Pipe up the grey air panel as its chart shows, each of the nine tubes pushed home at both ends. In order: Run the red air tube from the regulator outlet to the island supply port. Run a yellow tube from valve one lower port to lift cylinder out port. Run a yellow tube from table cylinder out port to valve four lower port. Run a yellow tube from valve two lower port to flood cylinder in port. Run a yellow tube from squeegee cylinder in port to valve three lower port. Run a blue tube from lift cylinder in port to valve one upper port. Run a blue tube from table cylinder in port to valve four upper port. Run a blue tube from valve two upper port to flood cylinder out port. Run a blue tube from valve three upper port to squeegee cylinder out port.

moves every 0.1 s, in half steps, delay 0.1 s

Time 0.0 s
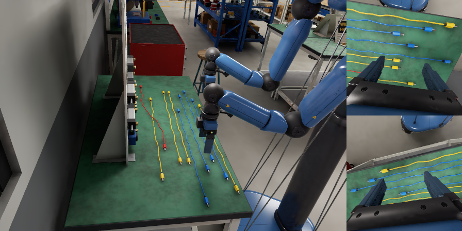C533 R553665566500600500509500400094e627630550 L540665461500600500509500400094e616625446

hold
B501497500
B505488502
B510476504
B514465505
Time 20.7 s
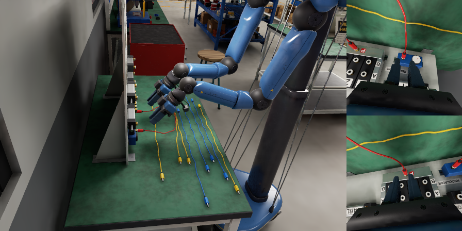C533 R479664540437577491515500401022e583628589 L485663498436577491514500401022e601629498

R551450521500512500500 L556456490500484500500
R535468528500520500500 L540476476500474500500
R522484535500526500500 L530492463500466500500
R508498544500536500500 L520504451500460500500
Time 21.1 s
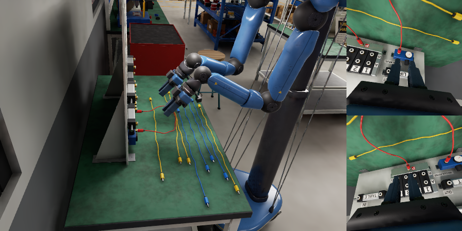C533 R491653545436577496506500400022e591630593 L498652496437576484526500403022e611631498

R498510551500544500500 L513514443499454498500
R491518556500546500500 L505520439499450498500
R486526558500548500500 L498526437500448500500
R481530555500548500500 L495530436500448500500
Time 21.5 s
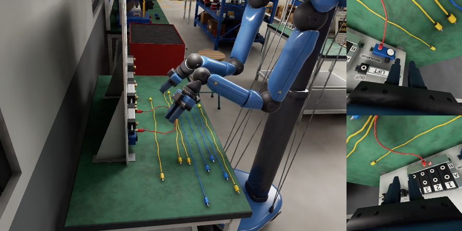C533 R492654556437577515476499403022e591630593 L502655484447577464557500418022e610631498

R476532554500548500500 L494532437500450500500
R475536557502548499500 L492534437500450500500
R476536554502548499500 L492536437500450500500
R476538554500548500500 L491536436500450500500
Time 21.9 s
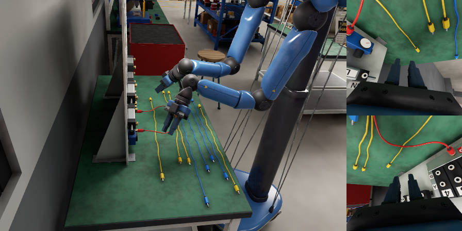C533 R487662569447576537442500419022e584628590 L500662470465577446584501446022e600629498

R474540555498548501500 L492538437499450498500
R475544557500548500500 L492542437500450500500
R477550556500548500500 L494548437500452500500
R478552554500544500500 L494550439500454500500
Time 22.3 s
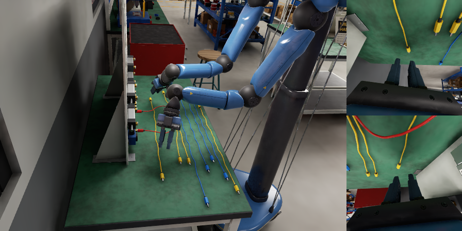C533 R481671581465576554416500446022e573623586 L498672455488577437598500482022e585624495

R480552549500540500500 L496550444500458500500
R487546536498530501500 L499546458500468500500
R492538526498520501500 L503540472500478500500
R499524515500510500500 L504524486500488500500
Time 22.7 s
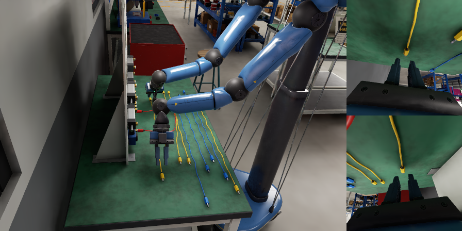C533 R476683592482576562404499473022e558616584 L497683443509576436599500513022e568614490

L503508497
hold
hold
hold
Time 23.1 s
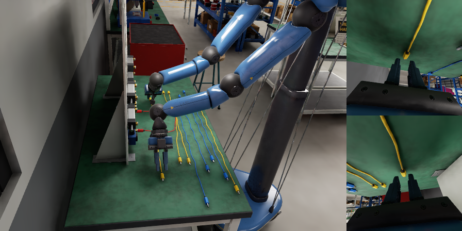C533 R476686594485576563402499478022e555613584 L498686441512576437598500519022e564610489

hold
hold
L497502499
hold
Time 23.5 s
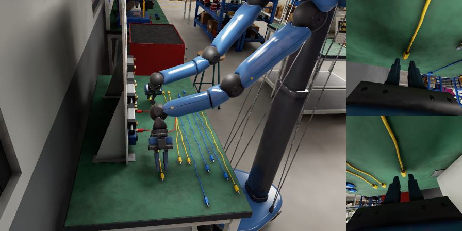C533 R476686593485576563403499478022e555613584 L498686441512576437598500519022e564610489

hold
R499502511499502498500 L504500505
R500506519 L505502509
R498514520 L504510501
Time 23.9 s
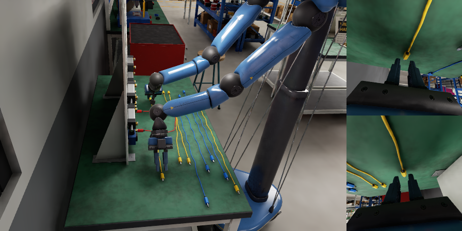C533 R476686594486577563402500478022e554613584 L498686441512576437598500519022e564610489

R499520515 L504520492
R496522512 L503524489
R497520509 L501522489503500501500
R500514506 L502514493
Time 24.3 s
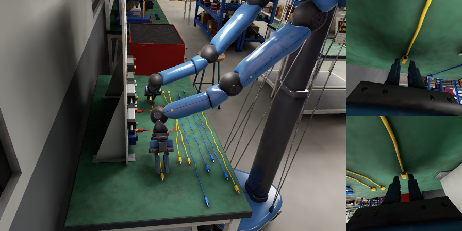C533 R475690598486577563402500479022e552611585 L499690441512576437598500519022e561608488

R501506502 L501506497
hold
hold
R500500500500498500478 L500498500500500500478
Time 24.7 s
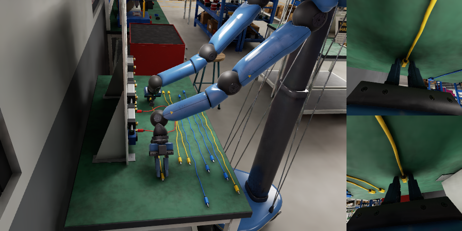C533 R475692599486577563402500479022e551610585 L499692439512577437598500519022e560606487

L500500500
R500500500500500500500
hold
hold
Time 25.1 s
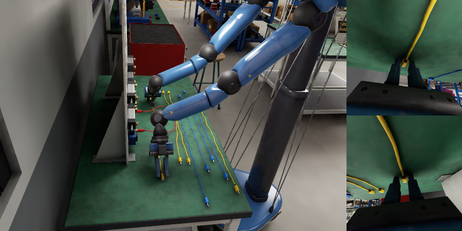C533 R475692599486577563402500478017e551611585 L499692440512577437598500519020e560606487

hold
hold
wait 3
R502498499
hold
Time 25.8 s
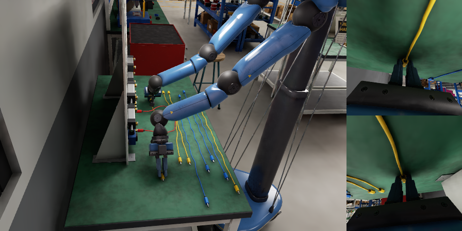C533 R475692599486577563402500478013e551611585 L499692440512577437598500519013e560606487

hold
hold
R513486500 L512486504
R525474500 L525474506
R540468501 L537468509
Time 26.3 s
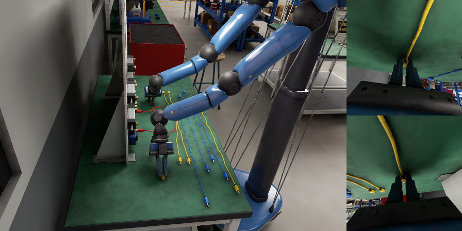C533 R476691599486577563402500478013e553613586 L499691440512577438598500519013e563609488

R556464504 L553466512
R569466504500498500500 L566466514
R585470507 L584470516497502499500
R602476510502498499500 L601476519497504499500
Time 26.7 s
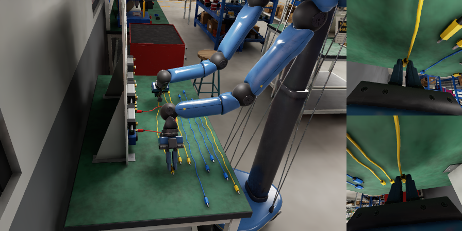C533 R487684599485577562403500477013e570623590 L510684443511577438598501518013e581621491

R615484510502496499500 L612482519500504500500
R620490511502494499500 L615488521500504500500
R613486504502490499500 L609486524497510499500
R601476493502484499500 L599478530497518499500
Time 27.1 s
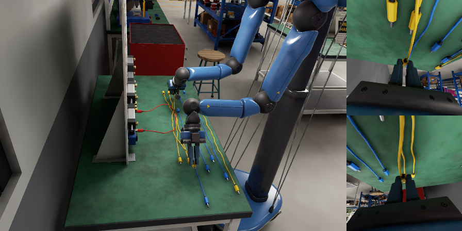C533 R511680601483577562404500474013e594631598 L533680447509577437599501515013e607630495

R578466480499476498500 L573468537500524500500
R552456468499468498500 L545458540500530500500
R524446452500462500500 L515448546499538498500
R501438439501456502500 L492442551499544498500
